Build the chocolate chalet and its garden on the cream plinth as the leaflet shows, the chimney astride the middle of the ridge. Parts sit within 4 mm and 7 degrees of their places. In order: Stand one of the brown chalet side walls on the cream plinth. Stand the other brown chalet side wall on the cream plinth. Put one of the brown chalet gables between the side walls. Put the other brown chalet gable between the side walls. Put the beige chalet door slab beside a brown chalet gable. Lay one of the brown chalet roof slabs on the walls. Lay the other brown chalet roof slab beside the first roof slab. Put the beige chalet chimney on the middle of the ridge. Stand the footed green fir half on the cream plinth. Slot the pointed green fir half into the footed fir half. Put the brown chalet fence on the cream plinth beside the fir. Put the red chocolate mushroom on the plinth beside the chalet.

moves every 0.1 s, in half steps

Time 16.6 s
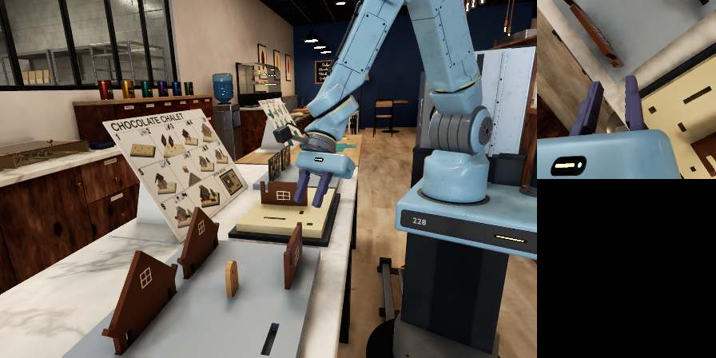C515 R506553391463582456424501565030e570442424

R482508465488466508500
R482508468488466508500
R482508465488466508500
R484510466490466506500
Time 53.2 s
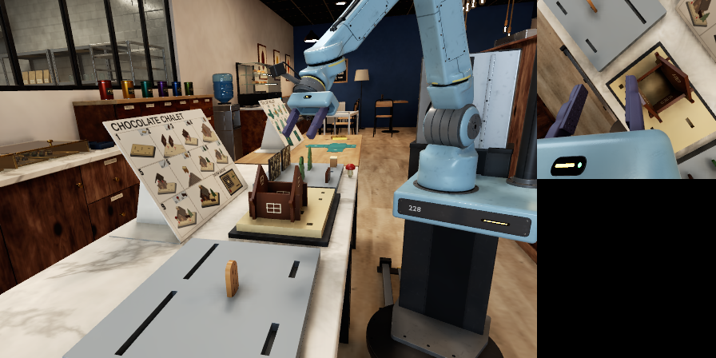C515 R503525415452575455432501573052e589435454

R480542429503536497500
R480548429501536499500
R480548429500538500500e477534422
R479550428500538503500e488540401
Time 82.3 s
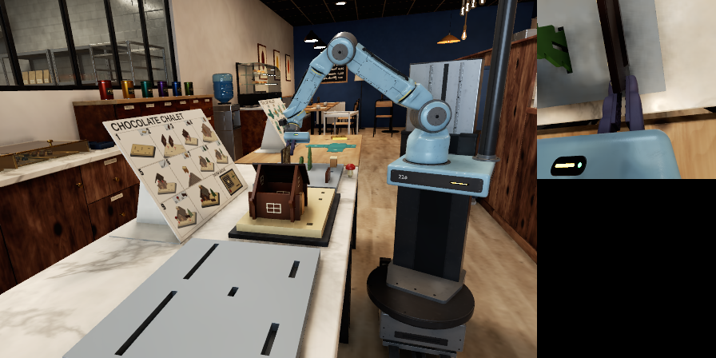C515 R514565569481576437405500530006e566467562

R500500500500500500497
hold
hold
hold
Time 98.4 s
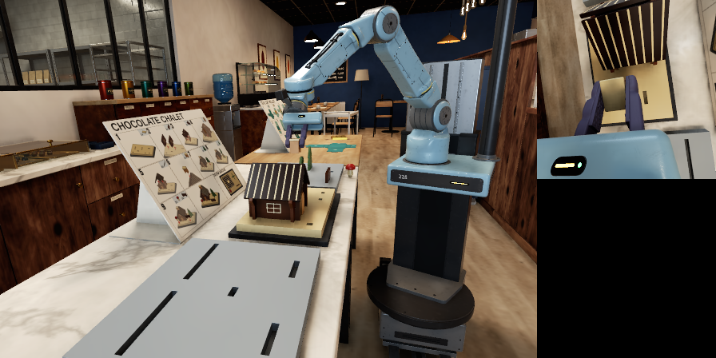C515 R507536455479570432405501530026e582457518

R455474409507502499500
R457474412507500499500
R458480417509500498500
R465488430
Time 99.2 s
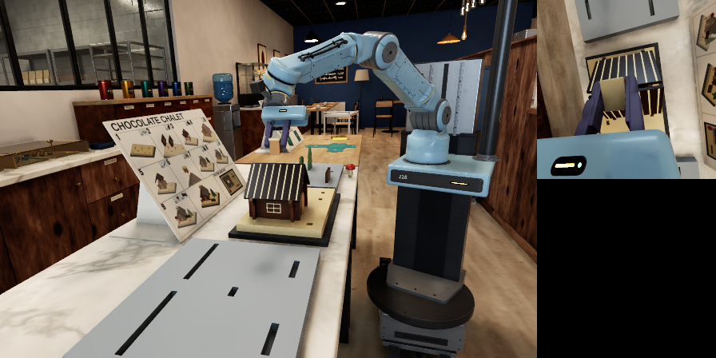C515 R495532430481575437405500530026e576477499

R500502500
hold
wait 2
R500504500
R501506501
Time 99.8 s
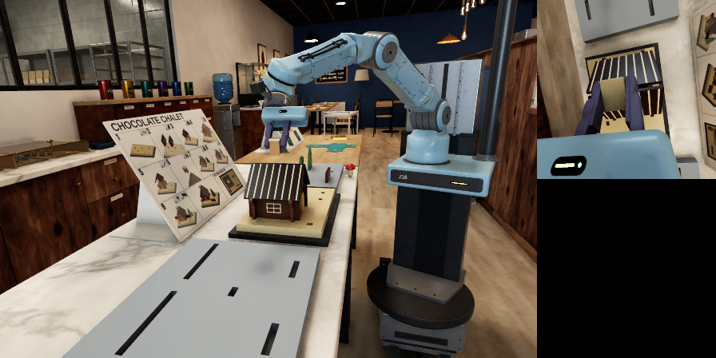C515 R495532430481575437405500530026e576477499

R503510500503502500500
R503510500
R501510499
R500510500
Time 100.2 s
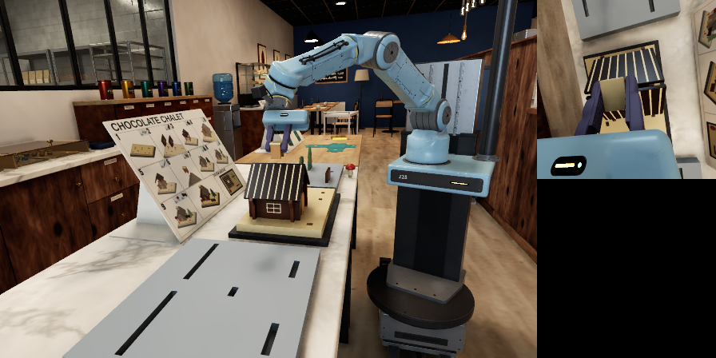C515 R495535430480576438405500531026e576477498

R503510500
R503510500
R500510500
R500512500
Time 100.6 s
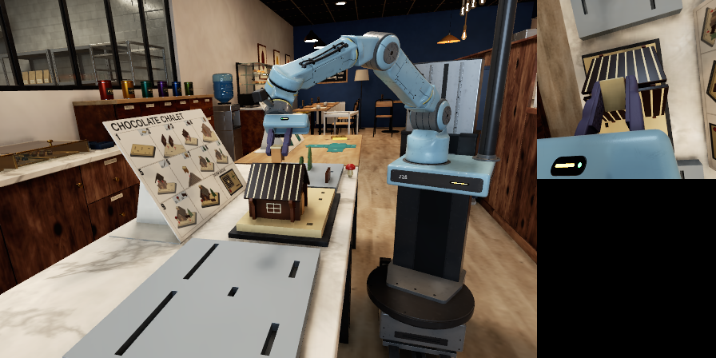C515 R495537430480576438405500531026e576477498

R500512500
R500508500
R500506500
R500504500
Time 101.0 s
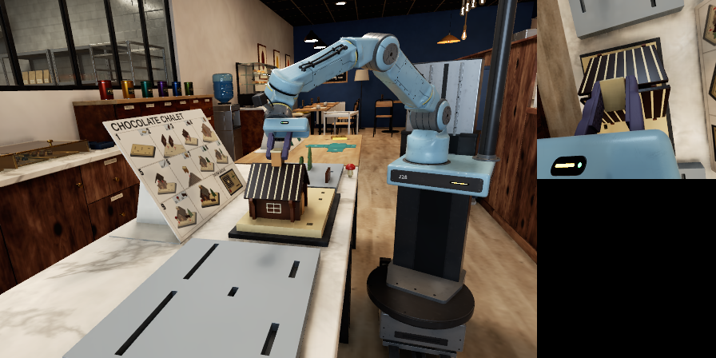C515 R495539430480576438405500531026e576478498

hold
hold
hold
R500500500500500500510
hold
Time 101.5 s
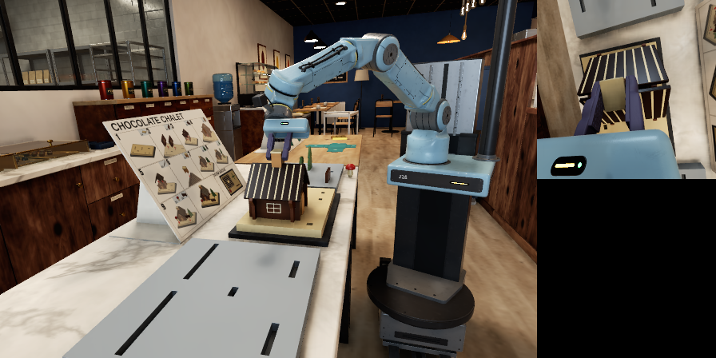C515 R495539430480576438405500531029e575478498

hold
hold
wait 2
R500498503
R498496507
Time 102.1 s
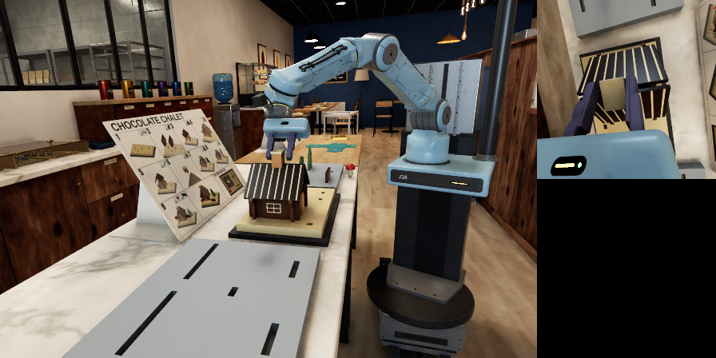C515 R495539431480576438405500531036e576478498

R500484516
R504472526500500500494
R511464543499500501500
R517464562496500501500
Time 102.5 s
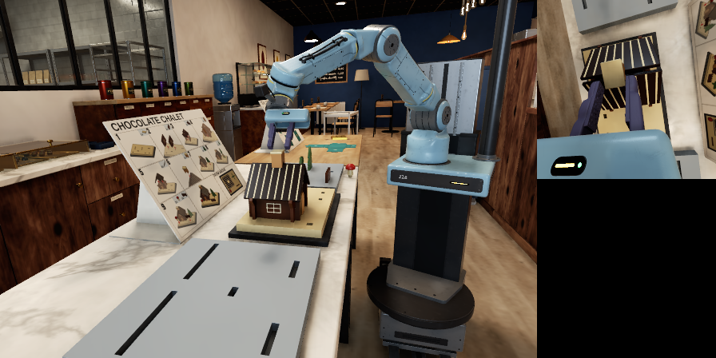C515 R497533438479575437405500531030e578472502

R523472578491500502500
R527482591487500503500
R529492597487500503500
R531496601487500503500
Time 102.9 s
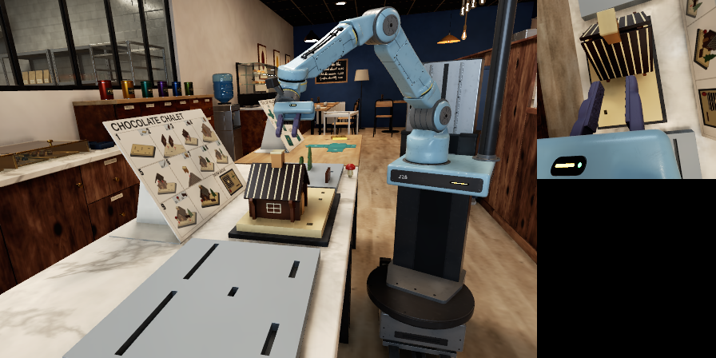C515 R503529458477569431405500531030e582458516

R530498604490500504500
R530500607491500502500
R532502605493498501500
R530506604
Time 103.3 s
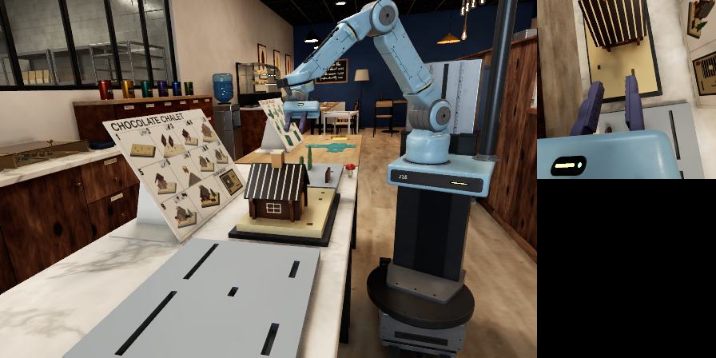C515 R510529481476564427405500531030e586449531

R527516597
R525532592501500499500
R523554584503500497500
R522570576506500498500
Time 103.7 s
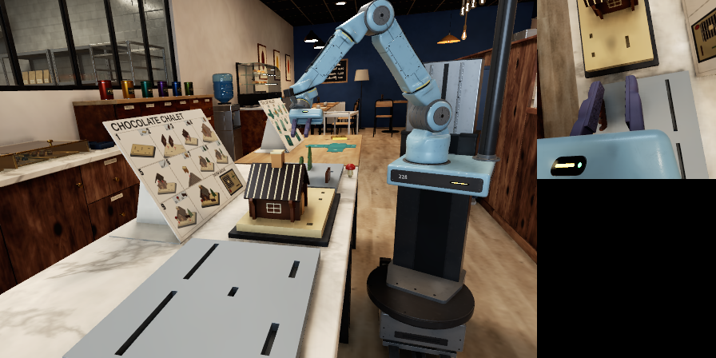C515 R515538500477565428405500531030e586447539

R519578573507500496500
R521578569509500495500
R515570551510500496500
R511560533509500498500
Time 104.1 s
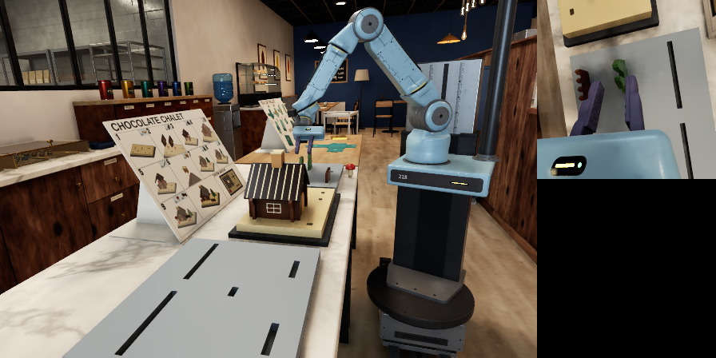C515 R519554513478570432405500530030e580452543

R503540516
R501522504501500499500
hold
R499502499
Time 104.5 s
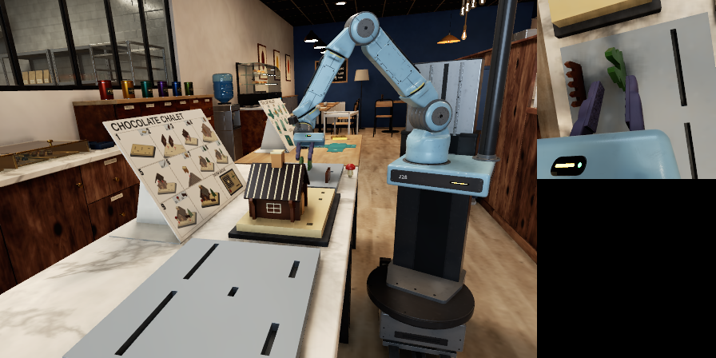C515 R519558514479571433405501530030e577455543

hold
R500500500
R501502499
R500506494
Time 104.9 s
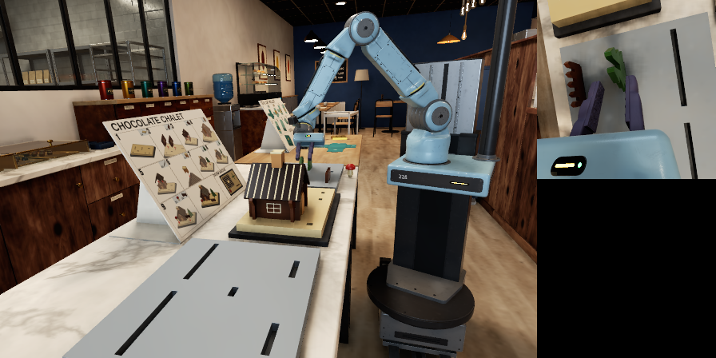C515 R519559514479571433405501530030e577455543

R498512489
R497518481
R497522476
R500522476
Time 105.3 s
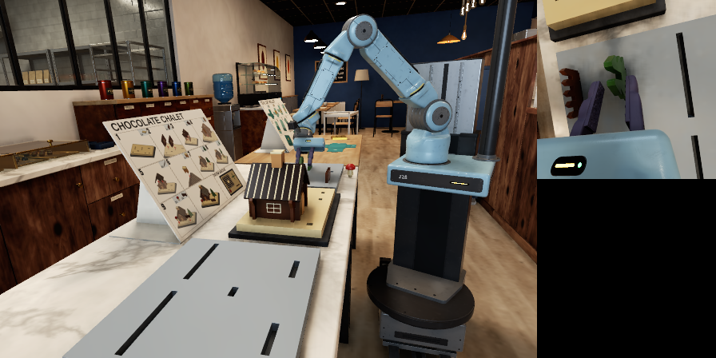C515 R519563510479571433405501530030e574457541

R503518482
R504510489
R503504492
hold
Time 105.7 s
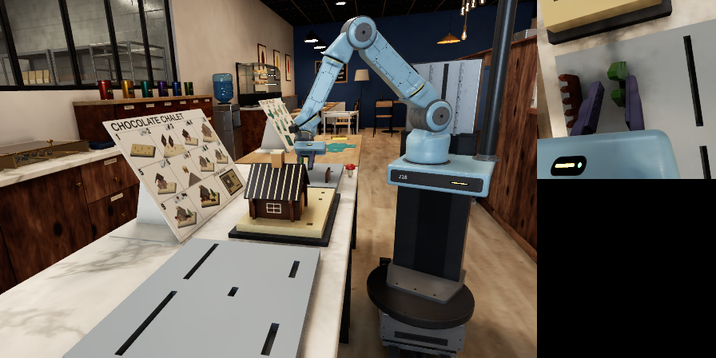C515 R520565507479571433405501530030e573459539

hold
R500502500500498500478
hold
R500500500
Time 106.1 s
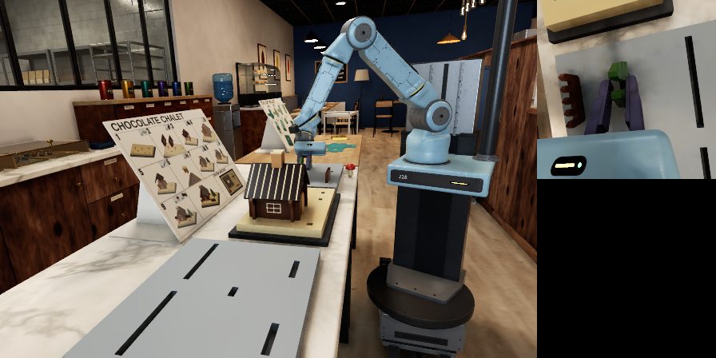C515 R520565507479571432404501530011e573459539

hold
hold
hold
R500496500
R500488500
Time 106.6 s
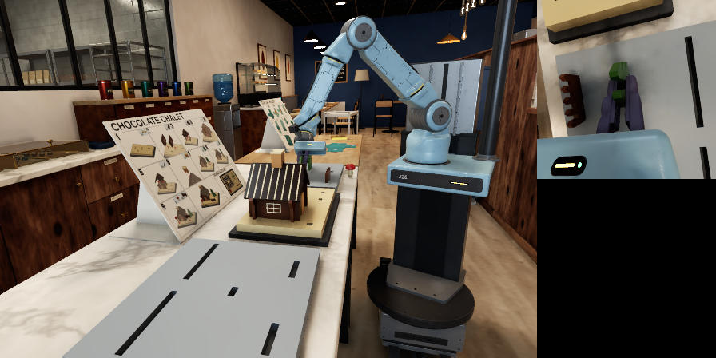C515 R520564507479571432404501530007e573459539

R500476500
R498466494
R491462478
R486466459
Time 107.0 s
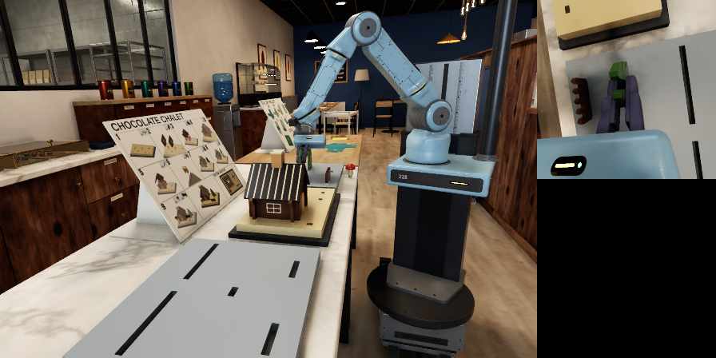C515 R519558505479571432405501530007e577455539

R477476438
R471486422
R466492410
R466494410
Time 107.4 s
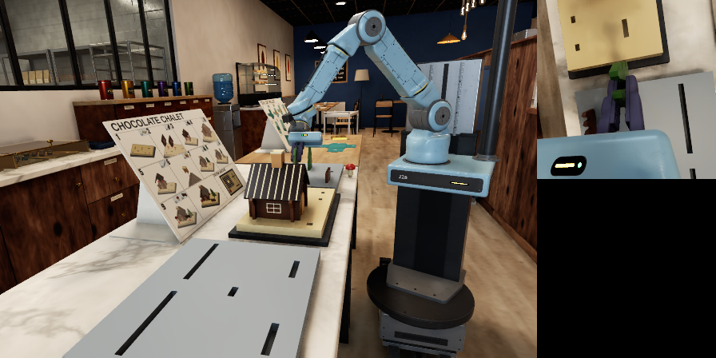C515 R513554489480571433404501530007e577457531

R466496410
R467498414
R475502429
R481508448
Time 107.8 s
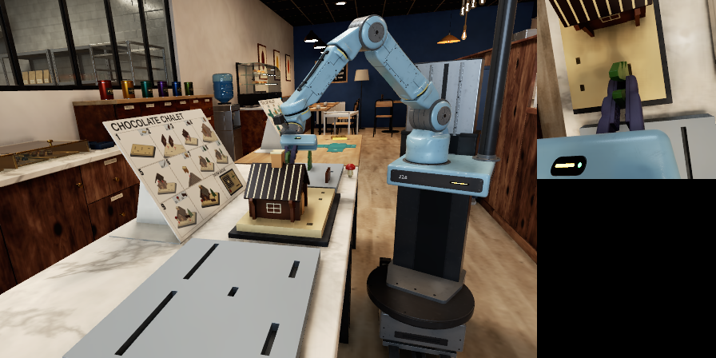C515 R506554471480571433404501530007e575463521

R488510471
R495510488
R500504497
hold
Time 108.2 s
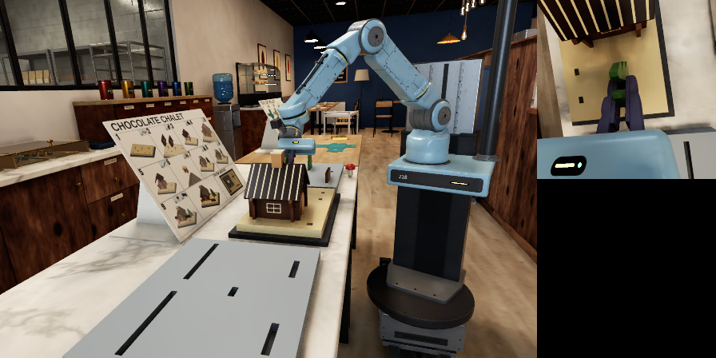C515 R505556467479571433405501530007e573465519

R500500500
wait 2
R500502500
R500506500500502500500
R500508500
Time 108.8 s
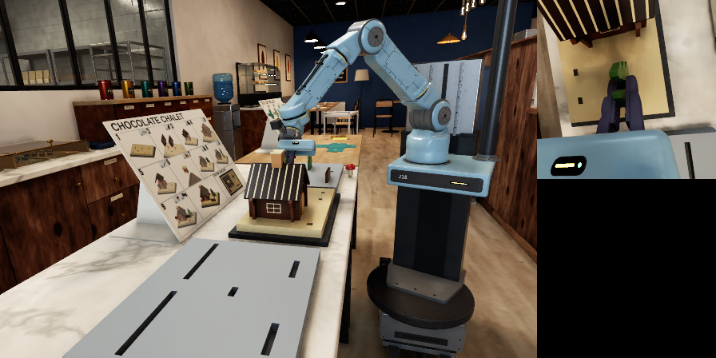C515 R504557467479571433405501531007e573465519

R501508499
R500510500
R500512500
R500510500
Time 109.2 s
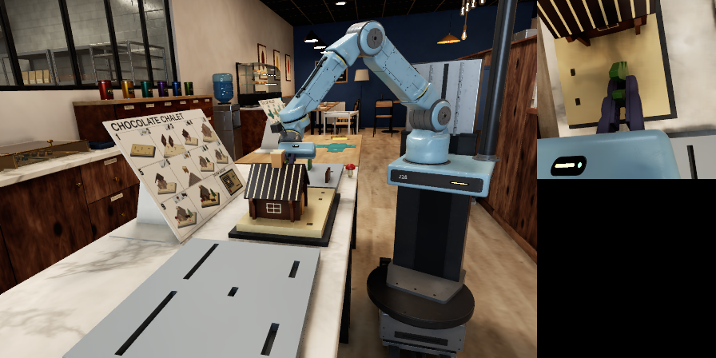C515 R504559467479571433405501530007e572466519

R500510500
R500510500
R500510500
R500508500
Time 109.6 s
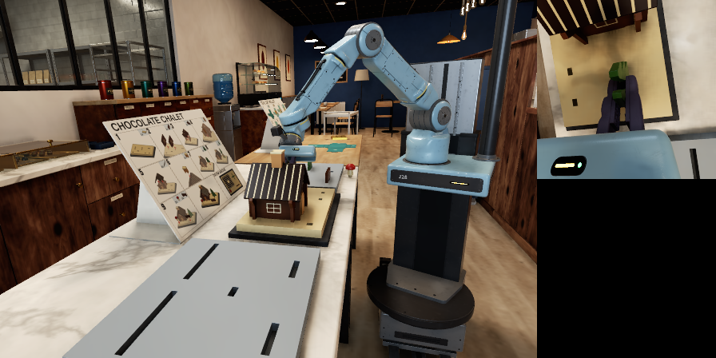C515 R505561467479571433405501530007e572468518

R500508500500502500500
R500508500
R501506501
R500504500
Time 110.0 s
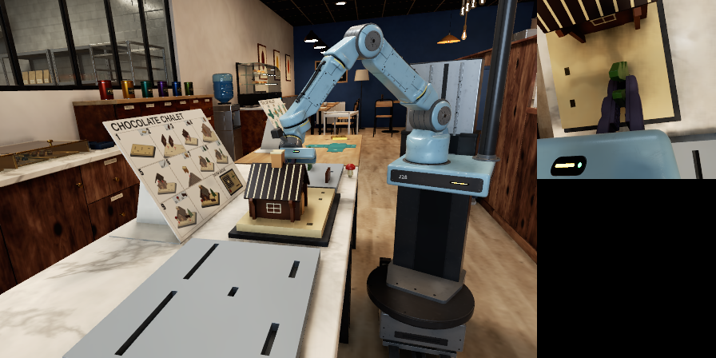C515 R505562467478571433405501531007e571468518

hold
hold
R500502500500500500510
hold
hold
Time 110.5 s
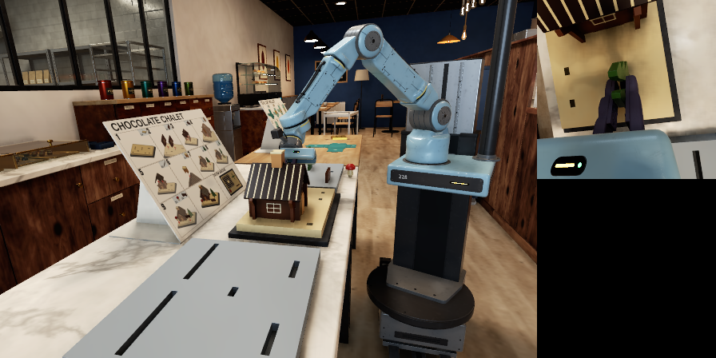C515 R505563467478571433405501531015e571468518

hold
hold
hold
R499498501
R500494506
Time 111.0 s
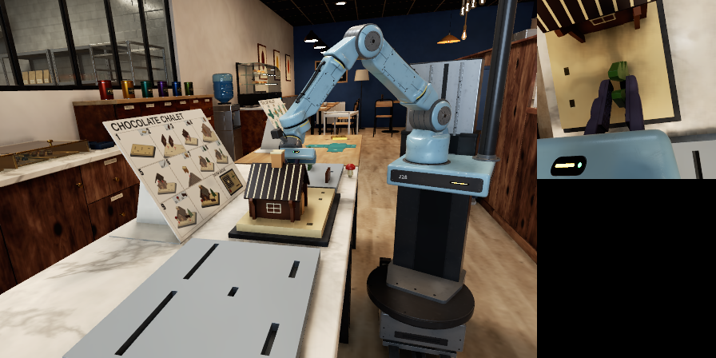C515 R504562467478571433405501531018e571468518

R500486516
R503476524
R510464539
R517456552501498501513
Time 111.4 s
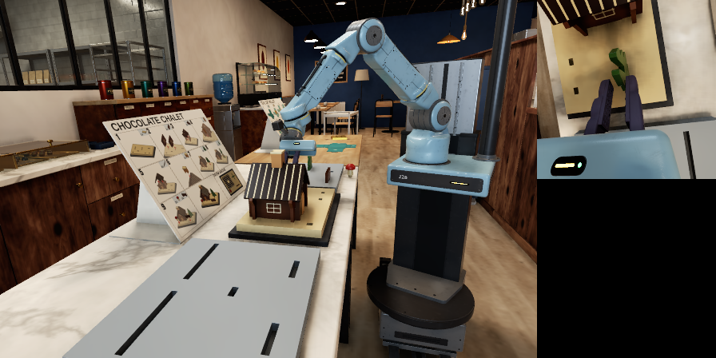C515 R506556474478571433405500531018e573464522

R521454567
R525456577501500499500
R527460588
R528464590501500499500
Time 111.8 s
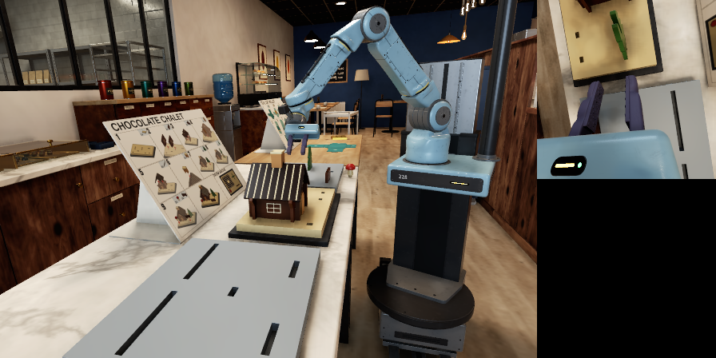C515 R511547491478571434405500531031e580454530

R530472591
R530478594503498500500
R531488598
R531496598503500497500
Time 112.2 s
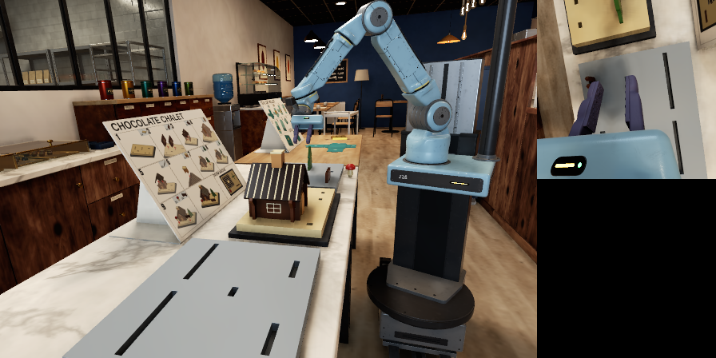C515 R518543512479572434405500531031e586448540

R531500598503500497500
R531500598
R532502600501500499500
R531502595503500497500
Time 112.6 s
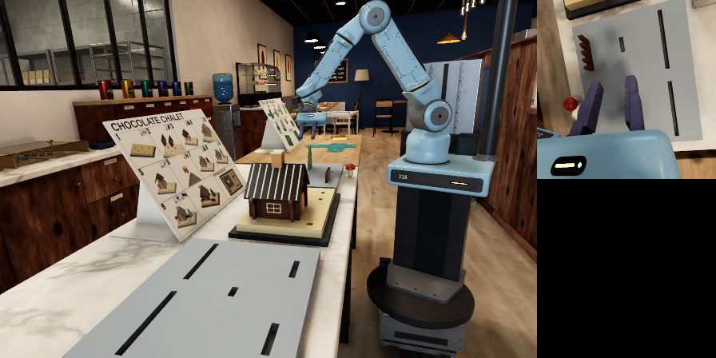C515 R525543533480574436405500530031e588445549

R530506591
R528512590503498500500
R525530579
R520548562501500499500
